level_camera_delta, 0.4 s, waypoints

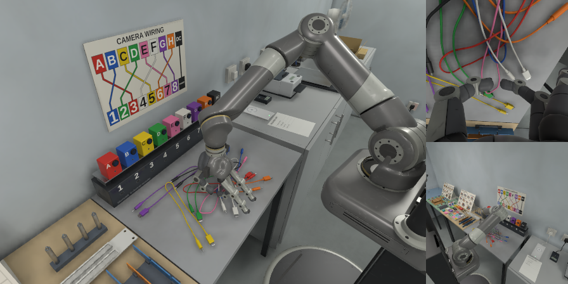R 13 662 582, 1 100 -9, 89 -5 -46, 12, tips 0 -19 157, 30 123 158, 0 16 160, -30 124 157. Base. Camera 1558, 0 60 80, 100 -1 0

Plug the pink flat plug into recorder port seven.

R502500502500500500502t500500500i500501499m500501501r500501499 B500500500
